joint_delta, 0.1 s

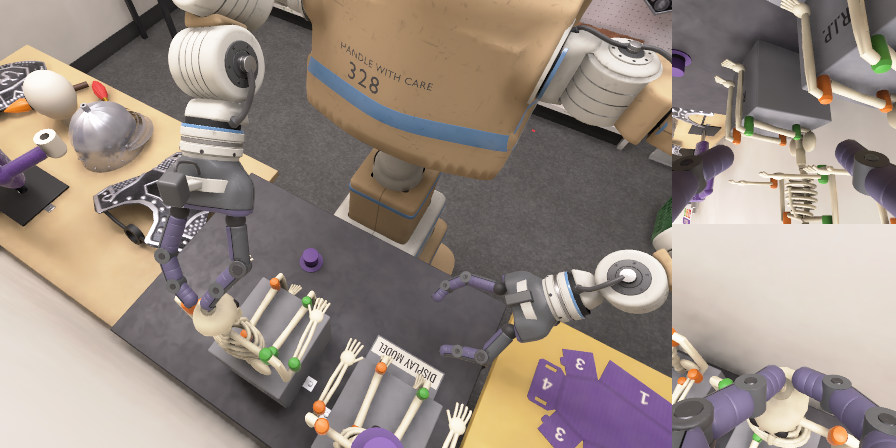R joints 130 4 -107 82 -57 -1 -117, 557 -6 428, 69 27 -67, 36 -93 0, 3, tips 0 -7 146, 0 13 146. L joints 93 82 -94 131 -38 6 -7, 377 241 251, 41 -65 -64, 85 53 0, 64, tips 0 41 146, 0 -40 146. Torso joints 523. Base. Camera 610 195 832, -43 -27 -86, -52 85 0

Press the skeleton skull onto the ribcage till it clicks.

R495501499507502492504497t500505497i500491497 L500500500500500500500501t500501500i500499500 B500500500
